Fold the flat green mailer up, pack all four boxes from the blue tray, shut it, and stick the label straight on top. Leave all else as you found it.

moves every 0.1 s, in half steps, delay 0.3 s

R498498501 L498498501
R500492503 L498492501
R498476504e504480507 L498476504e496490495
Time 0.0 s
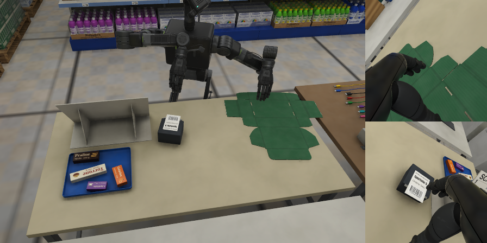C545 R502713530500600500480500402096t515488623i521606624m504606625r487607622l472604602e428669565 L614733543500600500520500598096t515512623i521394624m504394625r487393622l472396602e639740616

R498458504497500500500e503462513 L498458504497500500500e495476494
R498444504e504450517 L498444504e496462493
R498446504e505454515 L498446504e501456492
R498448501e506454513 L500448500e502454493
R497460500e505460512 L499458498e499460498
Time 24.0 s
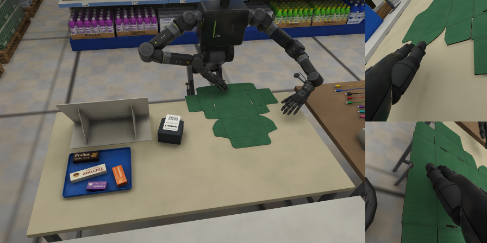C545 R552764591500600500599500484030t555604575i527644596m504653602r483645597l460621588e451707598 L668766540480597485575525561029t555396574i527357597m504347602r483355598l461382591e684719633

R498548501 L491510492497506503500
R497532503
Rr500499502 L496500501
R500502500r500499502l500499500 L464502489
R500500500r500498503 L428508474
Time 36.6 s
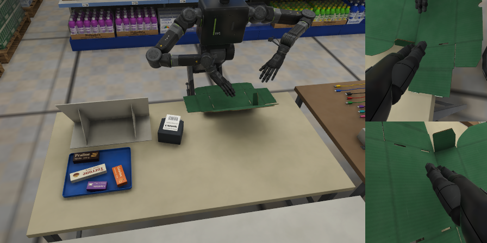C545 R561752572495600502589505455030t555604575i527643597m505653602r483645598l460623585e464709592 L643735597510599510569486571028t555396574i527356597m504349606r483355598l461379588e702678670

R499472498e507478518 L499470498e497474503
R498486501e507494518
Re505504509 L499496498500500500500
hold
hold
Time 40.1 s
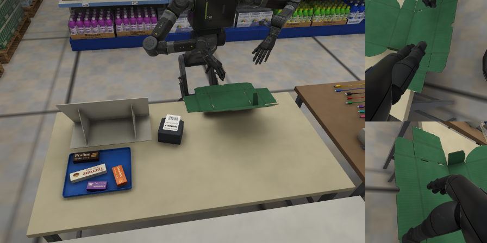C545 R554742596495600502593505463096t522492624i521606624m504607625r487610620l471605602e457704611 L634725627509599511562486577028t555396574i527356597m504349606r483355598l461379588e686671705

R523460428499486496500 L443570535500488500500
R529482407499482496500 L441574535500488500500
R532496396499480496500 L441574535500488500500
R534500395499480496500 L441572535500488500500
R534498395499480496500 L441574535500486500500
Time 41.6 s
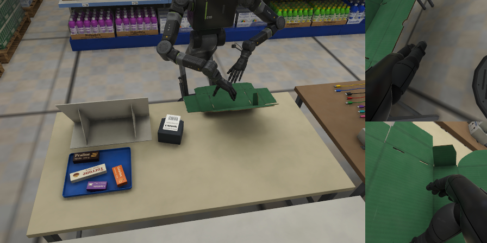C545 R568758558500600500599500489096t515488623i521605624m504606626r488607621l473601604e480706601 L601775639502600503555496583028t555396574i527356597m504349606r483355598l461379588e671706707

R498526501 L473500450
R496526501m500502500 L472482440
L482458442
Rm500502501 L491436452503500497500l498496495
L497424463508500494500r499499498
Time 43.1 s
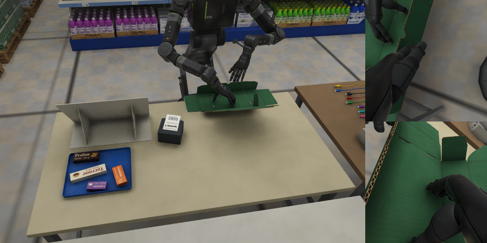C545 R568764557503600498599497487096t516488623i521605624m503606625r488607621l473602604e481709603 L599749610515596522554473580028t555396574i527356597m504349606r485359602l459376582e662711667

Rt497502501 L504502486r495495494l500500501
Rt497503501 L503500495r494495494
Rt498504501 L501496510496498501500r495496495
Rt497504500 L500494524493498504500r495496494
Rm503502501 L498498541492500506500
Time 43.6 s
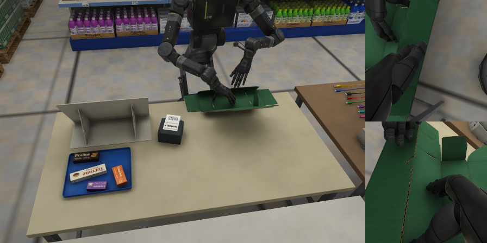C545 R568764557503600498599497487096t516488623i521605624m503606625r488607621l472602604e481709603 L600750604517595527553468579028t555396574i527356597m504349606r484356599l460377585e660711663

L498506549491500508500r497497495
Rm503501501 L494516552488498508500r498497495
Rm503500501 L493524548488498508500r498497496
L495530544491500508500r499497495
L498532538492500506500
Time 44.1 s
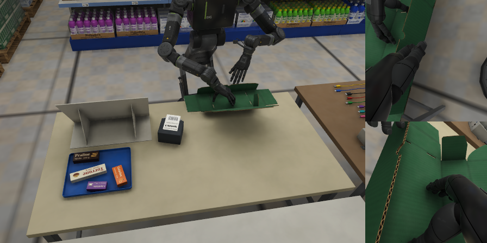C545 R568764557502600498599498487096t516490623i521605624m504608625r488607621l472602603e481709603 L599750613513597519554477581028t555396574i527356597m504349606r480355597l460377585e665712674

Rm504499501 L518522537505504496500r501498496
Rt496503501 L542512540520508486500r502499498
L557504538527510479500r502499499l500502502
L559502539529512478500
L559498532529512478500
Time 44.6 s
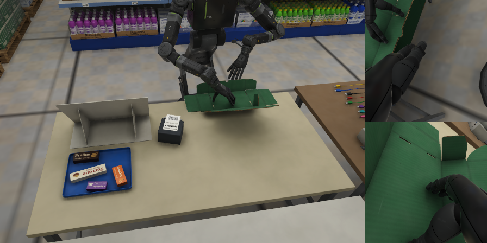C545 R568764557502600498599498487096t516489622i521605624m504608625r488607621l472603603e481709603 L600756624512598514556481581028t555396574i527356597m504349606r480354596l461375583e669710686

Rt496504500m503499501 L561496522529512478500
L568492505529512478500
L567490493526510481500
L546492489517506486500
L519496494
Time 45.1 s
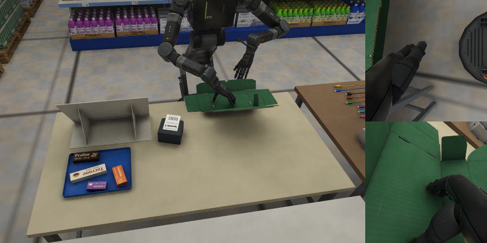C545 R568764557502600498599497487096t516489623i521605624m504607625r488607621l472603603e481709603 L616756634532588536557452566029t555396574i527356597m504349606r482353595l460378585e674703683

Rt496504501
hold
Rm503498502
hold
Rt496504500 L500500497
L502500496
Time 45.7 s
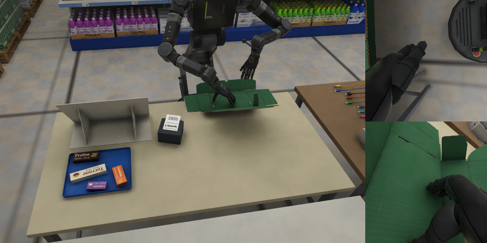C545 R568764557502600498599497487096t515489623i521605624m504607625r488607621l472603603e481709603 L624754634540581543556441559029t555396574i527356597m504349606r482353595l460378585e674702680

hold
hold
Rt497504501
Rm503497501
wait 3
Rt497504501
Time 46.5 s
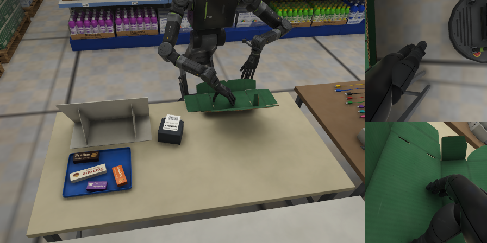C545 R569764557502600498599497487096t515489623i521605624m504606625r488607621l472603603e481709603 L625754633540581543556441559029t555396574i527356597m504349606r482353595l460378585e674702680

Rt497504500
Rm503498502
hold
Rt497504501
hold
Rt498504501
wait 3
Rt498504500
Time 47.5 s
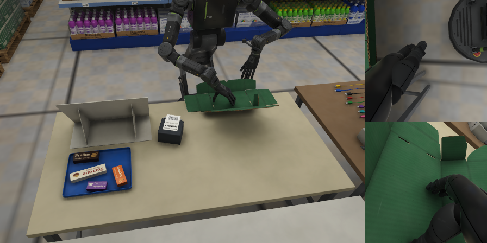C545 R568764557502600498599497487096t515489622i521605624m504607625r488607621l472603603e481709603 L624754633540581543556441559029t555396574i527356597m504349606r482353595l460378585e674702680

Rm503497501
Rt498504501
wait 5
Rt498504500
hold
Rm503497502
Rm503497502
hold
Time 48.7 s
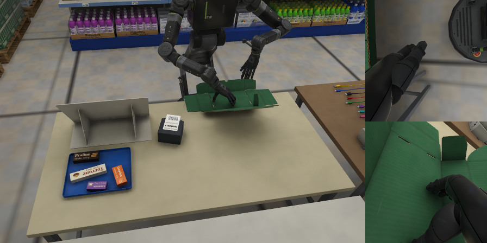C545 R568764557502600498599498487096t515489622i521605624m504607625r488607621l472603603e481709603 L624754633540581543556441559029t555396574i527356597m504349606r482353595l460378585e674702680

hold
Rt498503501
Rm503496502
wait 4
Rt499504501
hold
hold
hold
Rt499503500
L507506489500502500500
L516518476500506500500
Rt499504501 L526510457500506500500
L533478437500504500500
L536452425e501476455
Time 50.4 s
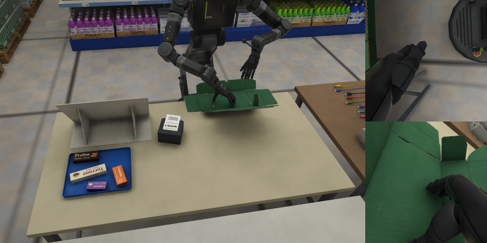C545 R568764557503600498599497487096t515489622i521605624m504607625r488607621l472603603e481709603 L625755632541581542556441558029t555396574i527356597m504349606r482353595l460378585e674702680

L536444422
Rm502497502 L516448420
L485454415r500501501
L457468421r500501501
L441482440
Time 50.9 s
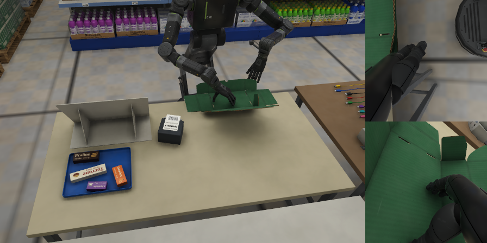C545 R568764557503600498599497487096t515489622i521605624m504606625r488607621l472603603e481709603 L634747615542581541558441557029t555396574i527356597m504349606r482353596l461378586e673698668

L432496466
L426504487i501498498
L431514506
Rm502497501 L445520518i502498498
L461520525i501500499
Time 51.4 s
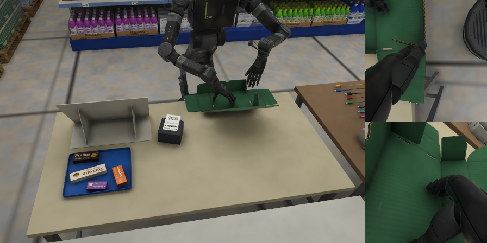C545 R568764557503600498599497487096t515489622i521605624m504606626r488607621l472603603e481709603 L622742600542581542557441557028t555396574i525358599m504349606r483356600l461378585e662700652

Rm502497501 L472518526i501501500
L497502505i501500499
L531474471i502498497
L553456457i501499499
L555454469
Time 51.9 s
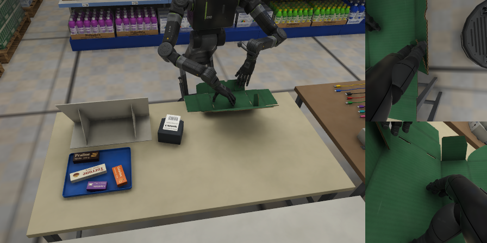C545 R568764557502600498599497487096t515489622i521605624m504606625r488607621l472603603e481709603 L610746605542581541557441557028t555396574i526358598m504349606r483356600l461378585e658704651

L549458484
L551456488e530458501
L535460491498498507500e532458507
L509464495495492522500e527476516
L506486508493490532500
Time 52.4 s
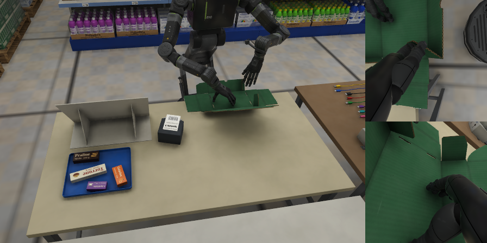C545 R568764557502600498599497487096t515489622i521605624m504606625r488607621l472603603e481709603 L622736598542581541558441557029t555396574i527356596m504349606r483356600l461378585e664696650

L535514523493490535500
Rm502497502 L564534535493488535500i499500501
L576544540491488536500e541514612
L578548542491488536500
L576550540493488535500i500499499
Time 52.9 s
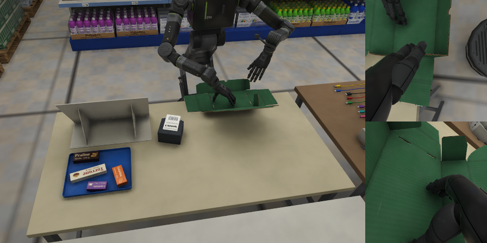C545 R568764557502600498599497487096t515489622i521605624m504606625r488607621l472603603e481709603 L629733600520590538565459564029t555396574i527356596m504349606r483356600l461378585e674694665

L572550538494488536500
L568552537494488536500
L564554535500486534500
L557552533508484530500
L547550531515484530500
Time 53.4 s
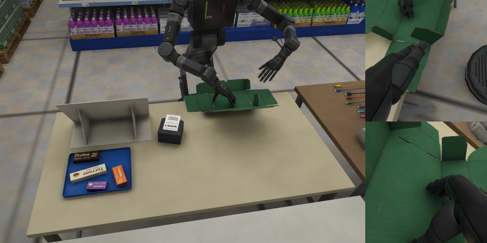C545 R568764557502600498599497487096t515489622i521605624m504606625r488607621l472603603e481709603 L647746611485594532567486573029t555396574i527355596m504349606r483356600l461378585e679695690

L543552529518486530500
L539558524518486527500
L530562517515488521500
L514568507510494515500
L497574497505498506500
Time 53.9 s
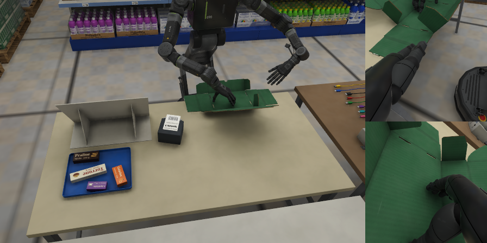C545 R568764557502600498599497487096t515489622i521605624m504606625r488607621l472603603e481709603 L660759621454582534558498582029t555396574i527355595m504349606r483356600l461378585e676701692

L491562492
L494530492
hold
hold
hold
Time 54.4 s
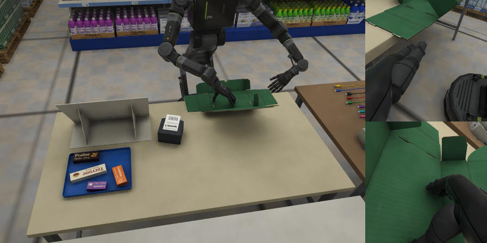C545 R568764557503600498599497487096t515489622i521605624m504606625r488607621l472603603e481709603 L661776622445575537554498584029t555396574i527355595m504349606r483356600l461378585e670709683

hold
hold
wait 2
Rm503498502 L482500482
L463500466
L452500457
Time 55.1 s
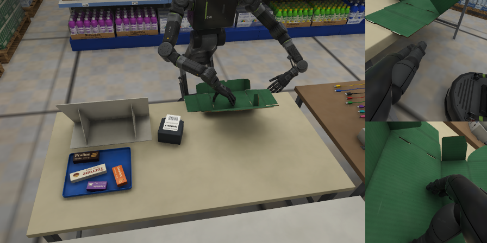C545 R568764557502600498599497487096t515489622i521605624m504606625r488607621l472603603e481709603 L661776622446575537554498584029t555396574i527355595m504349606r483356600l461378585e670708683

L456494458
L475474474e507492499
L492448488i500501500e523478515
L498424494
Rm502498501 L489414493i500500499
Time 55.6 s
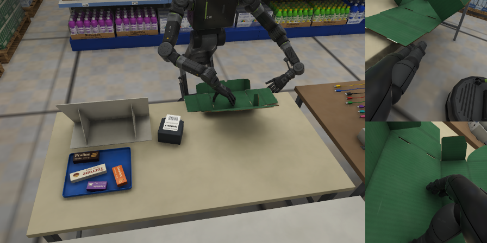C545 R568764557503600498599497487096t515489622i521605624m504606626r488607621l472603603e481709603 L652774613446575537555498584029t555396574i527355596m504349606r483356600l461378585e668710680

L474408491i501500500
L458408488i501501501r499497496
L435422485r500498498
L413438482
L400464478i502498499r500498497e497504490
